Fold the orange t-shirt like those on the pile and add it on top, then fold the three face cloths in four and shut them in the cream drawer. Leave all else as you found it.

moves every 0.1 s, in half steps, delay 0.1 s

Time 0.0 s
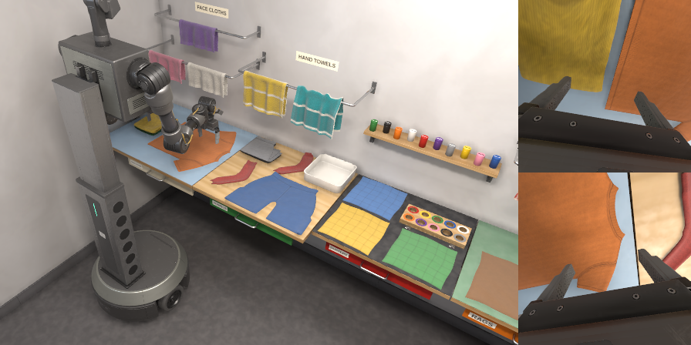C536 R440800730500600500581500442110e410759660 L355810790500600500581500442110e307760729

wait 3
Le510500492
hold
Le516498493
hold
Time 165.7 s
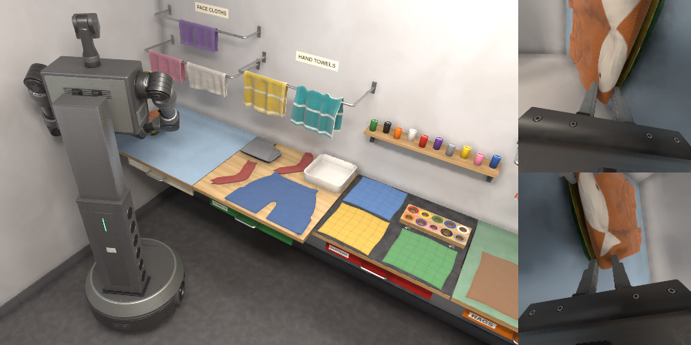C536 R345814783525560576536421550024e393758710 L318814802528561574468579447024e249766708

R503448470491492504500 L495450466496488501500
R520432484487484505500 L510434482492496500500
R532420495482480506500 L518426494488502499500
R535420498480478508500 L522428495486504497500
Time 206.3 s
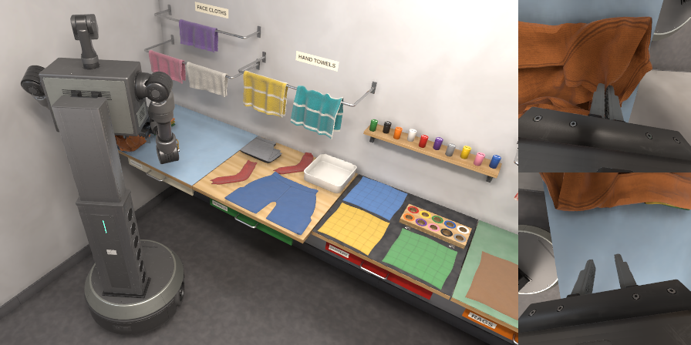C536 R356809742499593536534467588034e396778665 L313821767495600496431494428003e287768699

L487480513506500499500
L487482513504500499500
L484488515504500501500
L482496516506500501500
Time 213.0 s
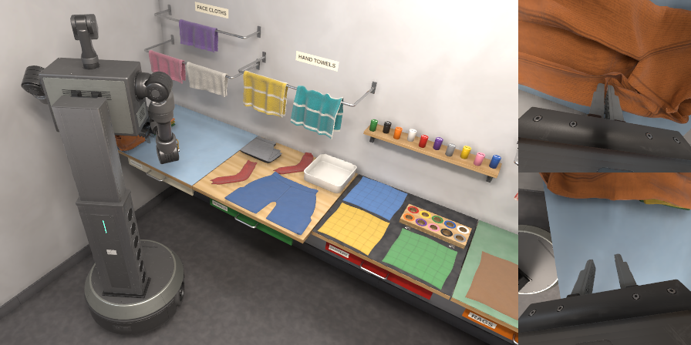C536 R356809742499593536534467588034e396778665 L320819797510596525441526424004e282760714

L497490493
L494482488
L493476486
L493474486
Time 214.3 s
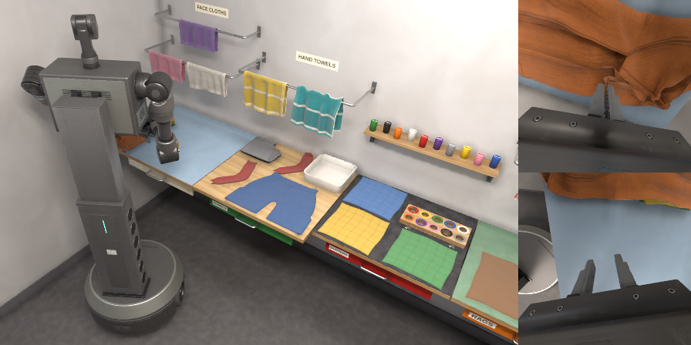C536 R356809742499593536534467588034e396778665 L318812792510596525441526424004e282764709

Le482484527
Le481484529
Le480480532
L500500500e478478534
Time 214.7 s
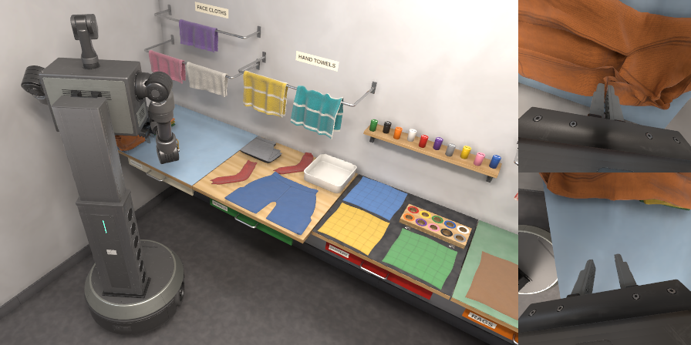C536 R356809742499593536534467588034e396778665 L318812793510596525441526424004e278761713

Le477474536
Le476472535
Le476468535
Le475466537
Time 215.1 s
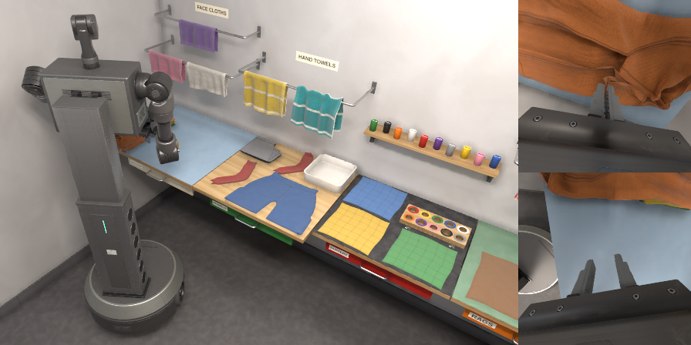C536 R356809742499593536534467588034e396778665 L318812793510596525441526424004e273756720

Le475464537
Le475464537
Le477462536
Le480460534
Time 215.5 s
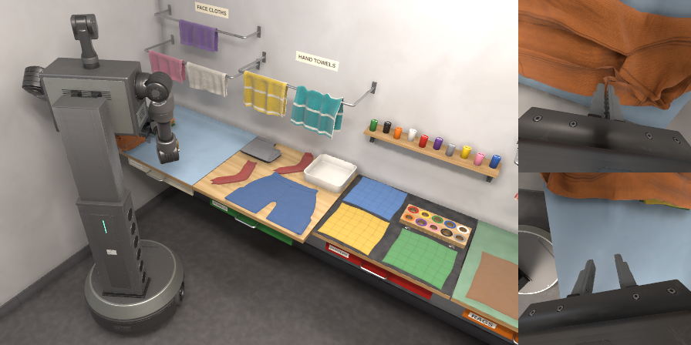C536 R356809742499593536534467588034e396778665 L318812793510596525441526424004e268750727

Le482458535
Le484456533
Le487456532
Le489454530
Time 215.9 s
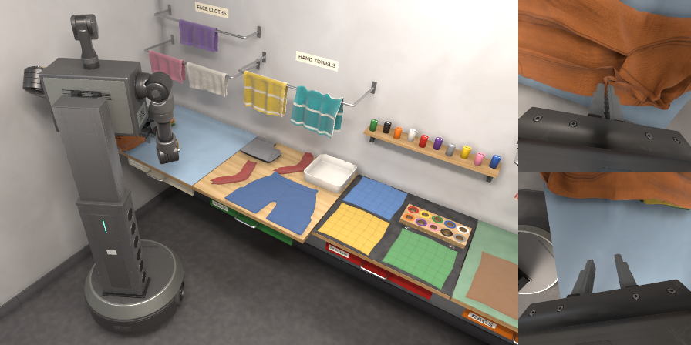C536 R356809742499593536534467588034e396778665 L318812793510596525441526424004e264741734

Le491454529
Le495454530
Le498454528
L495494495e491458523
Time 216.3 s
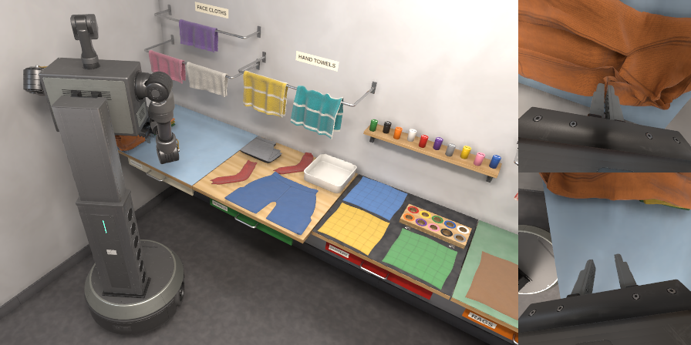C536 R356809742499593536534467588034e396778665 L318812793510596525441526424004e262732740

L484484482502502500500e469474509
L471474473503504503500
L498504498498500500500
hold
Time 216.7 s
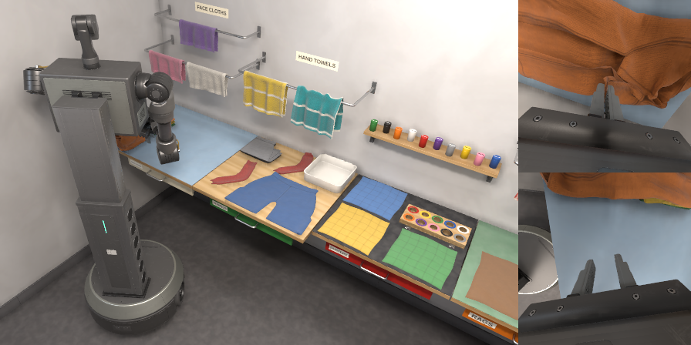C536 R356808741499593536535466588034e396778665 L317811792510596525441526424004e260727743

hold
hold
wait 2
Le500522490
L499502504e501542478
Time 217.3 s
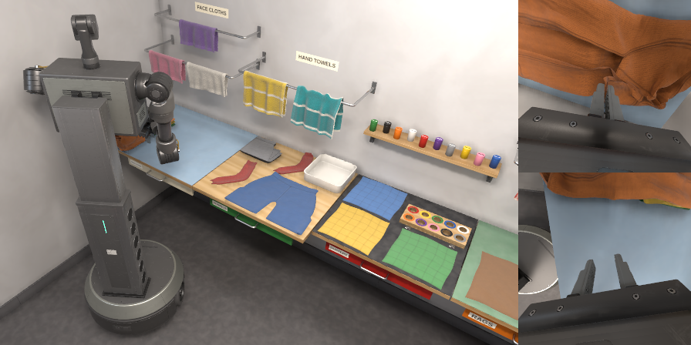C536 R356808741499593536534467588034e396778665 L317811791510596525441526424004e260728742

L498504502500500500500e503554468
Le508554467
Le512554466
Le516552465
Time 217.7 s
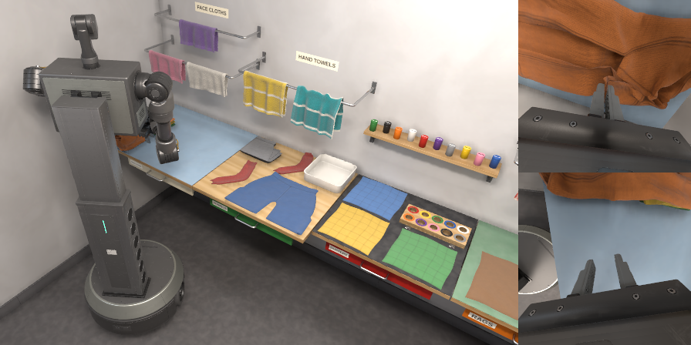C536 R356809742499593536534467588034e396778665 L317812791510596525441526424004e261737737

Le519548463
Le523546462
L500500500e525544461
Le527542461
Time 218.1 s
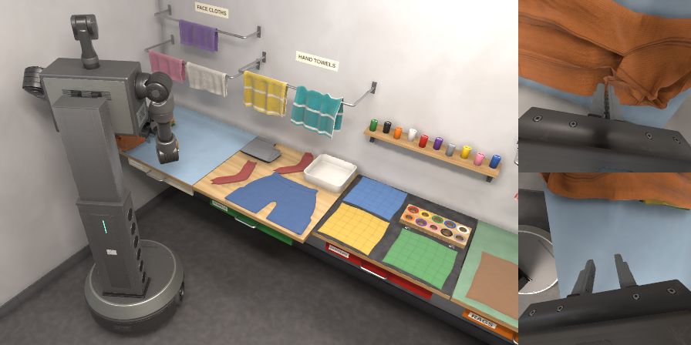C536 R356809742499593536534467588034e396778665 L317812791510596524441525424004e265747730

Le528542459
Le530540458
Le530536458
Le528532459
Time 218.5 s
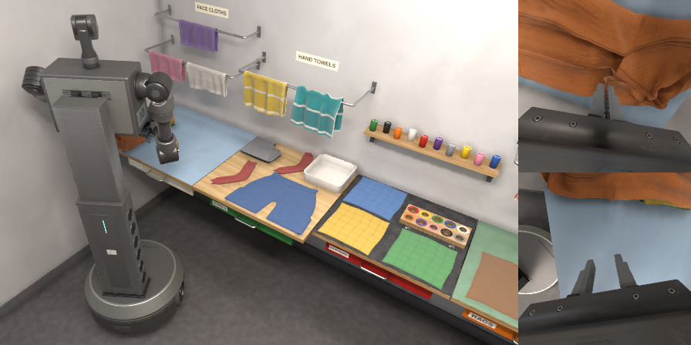C536 R356809742499593536534467588034e396778665 L317812791510596524441525424004e271755722

Le527530461
Le525528461
L500500500e523524464
Le514514476
